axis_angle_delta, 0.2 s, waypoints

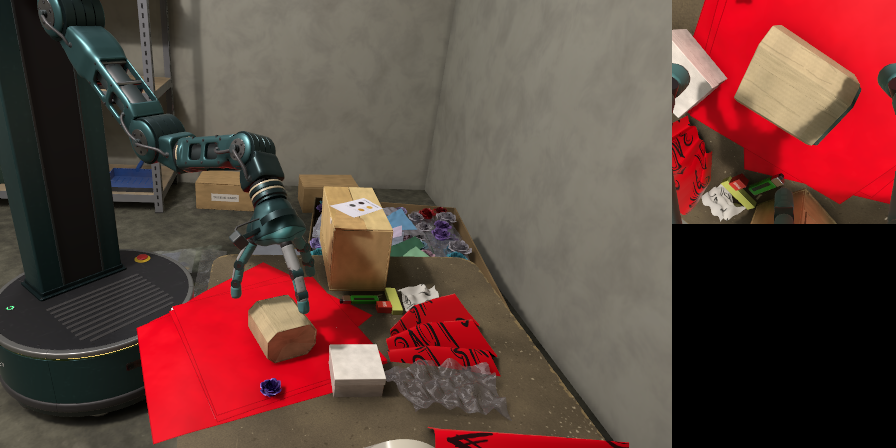R 723 -3 595, 21 0 -98, -90 39 -19, 148, tips 0 -83 153, 72 42 153, -72 42 153. Camera 1221 -540 1064, -54 73 -42, 78 62 8

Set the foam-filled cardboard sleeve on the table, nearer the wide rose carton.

position: 0.0 -0.2 -2.6; rotation: 0.16 -0.92 0.36 0.1; gripper: 13.0; thumb: 0.0 1.1 0.0; index: -0.7 -0.4 0.0; middle: 0.7 -0.4 0.0
